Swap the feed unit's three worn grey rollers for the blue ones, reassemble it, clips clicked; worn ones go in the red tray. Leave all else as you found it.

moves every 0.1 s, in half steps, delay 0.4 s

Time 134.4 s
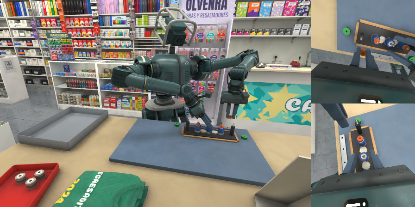C520 R565598430563576486479500402041e457539429 L587590431500600500402500519017e632523492

R458528509498498488500e441532532 L452510496
R484542503499498490500e471542519 L477514498e489504493
R497540500498500491500e491536508 L493508498
R498532501498500494500
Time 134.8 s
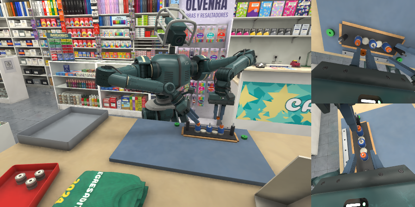C520 R548595433571569484478500402041e435540436 L570590430500600500402500520017e622522483

R498518501 L500500500
hold
R502500499
hold
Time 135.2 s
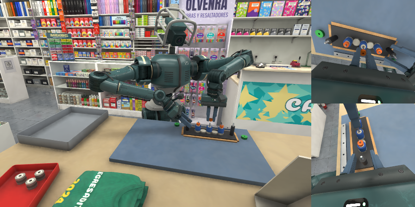C520 R542602434576563483479500402041e427548441 L563593429500600500402500519017e617523480

hold
hold
R500500500502500499460
R500500500502500499460
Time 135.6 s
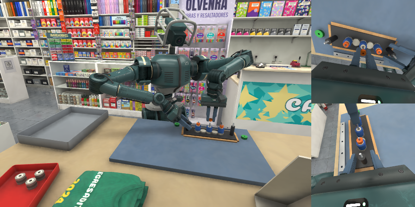C520 R542604434577562483479500402041e427550441 L563593429500600500402500520017e617523480

R500500500500500500465
hold
hold
hold
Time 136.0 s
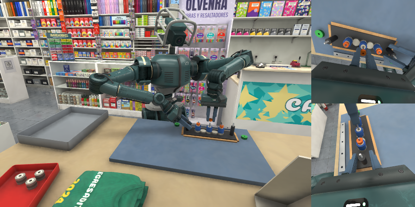C520 R542604434577562484479500402031e427550441 L563593429500600500402500520017e617523480

R499502498498500501500
R499506498500500506500
R499508498501500507500
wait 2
L499510498
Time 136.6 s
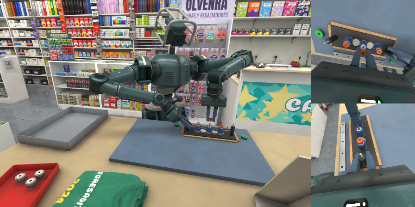C520 R542604435577562484479501402018e427550441 L563593429500600500402500520017e617523480

L499518498
L500520497
L502518499
L500512500
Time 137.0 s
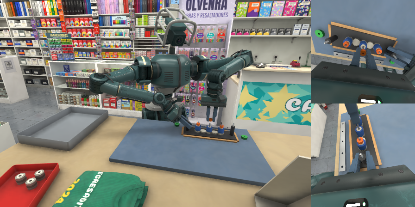C520 R542604435576563484479501402018e427549441 L563593429500600500402500520017e617523480

hold
hold
L500510500
L502522499
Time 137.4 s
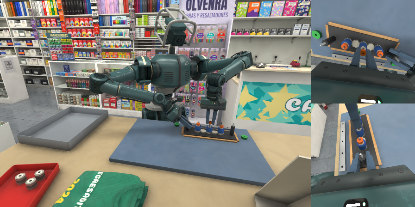C520 R542604435576563484479501402018e427549441 L563597429500600500402500520017e617525479

L502528499
L500524497
L500520500
L500518500
L500510500
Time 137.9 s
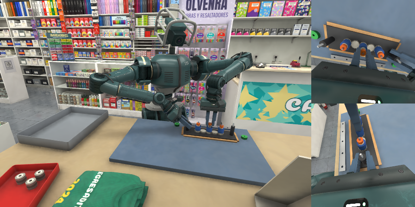C520 R542604435576563484479501402018e427549441 L563599429500600500402500520017e617526479

L500502500
L499498498
L499496498
L499494498
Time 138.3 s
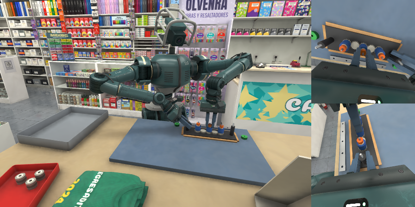C520 R542604435576563484479501402018e427549441 L563600429500600499402500520017e617527479

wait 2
R499508498501502504518 L499494498500500500517
hold
R502506499500500503500
R500502500
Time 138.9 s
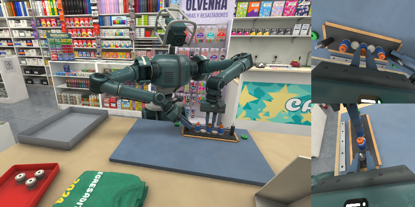C520 R542604435576563484479501402018e427549441 L563600429500600500402500520017e617527479

hold
L501502502
hold
hold
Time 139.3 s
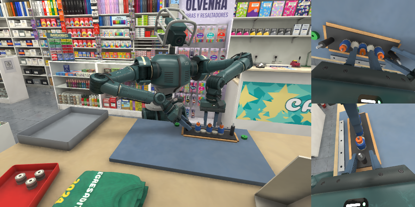C520 R542605434575564484479500402036e428549440 L563599429500600500402500520034e617526479

hold
R491484502 L500484500
R484466506 L500468500500498500500
R476454509498498501500 L501458504500490500500
R475452513500494506500 L502458509500480500500
R478464524503480516500 L504472517500462500500
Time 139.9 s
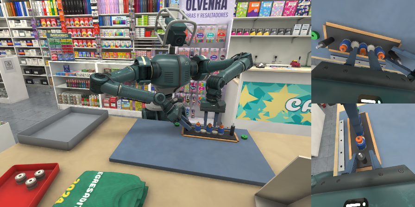C520 R542605434575564484479500402036e428549440 L563599429500600500402500520034e617526479

R483480533502466527500 L505486525500446500500
R482488541501454536500e527458485 L506494529500434500500
R480490554497438549500e551458470 L507500536500420500500
R478488561491428555500 L508502543500406500500
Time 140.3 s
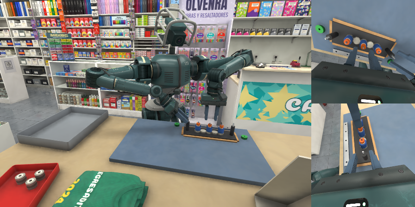C520 R536595437573567486482500402036e423543444 L563590430500600500400500508034e618522481

R479492552486426548500 L510504546500402500500e513470525
R481496537483426538500 L511506543500402500500e509468524
R484504524482414528500 L508512540500408500500
R488510513483404520500 L507520536500420500500
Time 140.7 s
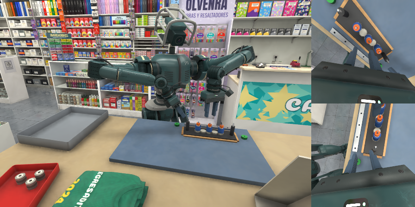C520 R532592447550586510521499402036e428533441 L565590437500600500410500456034e621517484

R492514506485398513500 L505534525502444499500
R494514502484396509500e548500486 L503542513502468499500
R493516498485396504500e539498491 L501538507500486500500
R496516495486396502500e533500493 L500526503
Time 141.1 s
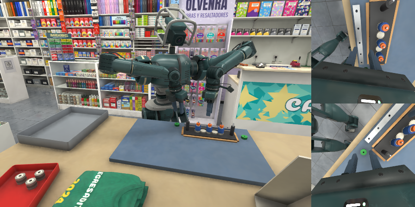C520 R528592454517597518574499433036e444525435 L567592447500600499460499408034e623511490

R499516496486396499500e522508492 L500514500
R499516496486400496500e513512494
R500514497489410493500e506508498
R502512499492424494500e502508499
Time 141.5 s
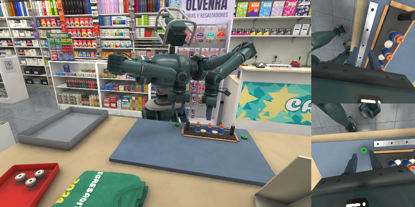C520 R527595454500599513600500504036e454526432 L567599450500600500481500402034e624512489

R502508499495446497500e499506498
R502504499497468497500e497504500
R500502500
hold
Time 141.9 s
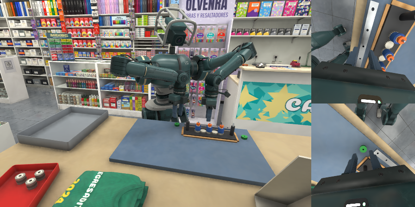C520 R527598454498600503578500563036e457528430 L567601449500600500481500402034e623513489

R500500500500500500500
hold
hold
L500512500
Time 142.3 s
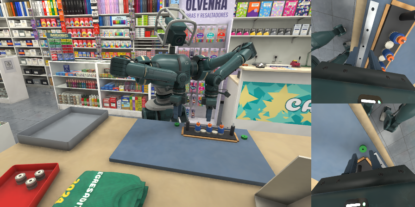C520 R527599454500600500557500582036e457528430 L567601449500600500481500402034e623513489

L499528498
L499540498
L499544498501500502500
L500538500
L501526502
L500512500
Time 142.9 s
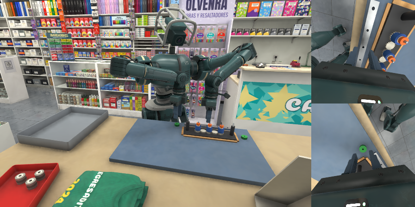C520 R527599454500600500557500582036e457528430 L567603449500600500481500402034e623515488

hold
hold
hold
L500500500500500500466
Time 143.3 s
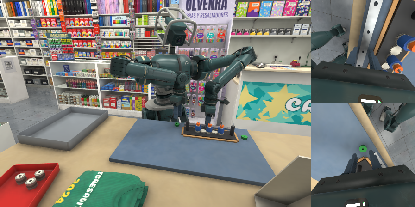C520 R527599454500600500557500582036e457528430 L567611449500600500481500402034e623519485

hold
hold
hold
hold
hold
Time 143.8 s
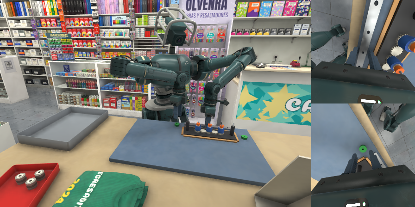C520 R527599454500600500557500582036e457528430 L567612449500600500481500402028e623519485

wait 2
L500478500
L500454500
L500432500
L499420498
L499418493
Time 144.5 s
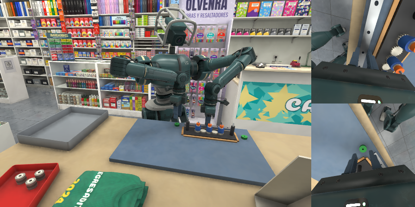C520 R527599454500600500557500582036e457528430 L567612449500600500481500402022e622519485

L496426483
L491452458
L487478432
L484496422
